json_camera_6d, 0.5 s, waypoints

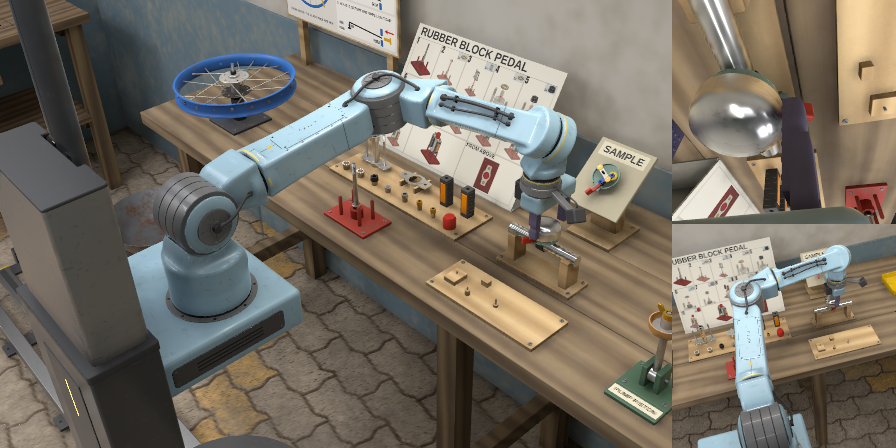R 357 12 1438, 7 82 57, -76 41 -50, 70. Camera 1768, -7 -82 -57
{"arm": {"position": [0.357, 0.012, 1.438], "rotation": [0.646, 0.403, -0.649, -0.761, 0.412, -0.502], "gripper": 0.070}}

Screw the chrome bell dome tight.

{"arm": {"position": [0.364, 0.017, 1.430], "rotation": [0.914, 0.181, -0.363, -0.400, 0.544, -0.737], "gripper": 0.070}}
